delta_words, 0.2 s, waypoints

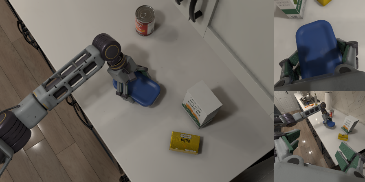R -24 970 -16, -20 54 82, 95 32 1, 112. L -1 1268 473, 42 86 -29, -56 0 -83, 97. Camera 1311, 0 94 34, 100 0 0

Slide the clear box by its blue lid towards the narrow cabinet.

R away 1 L down 3 tipaway 0 close 10
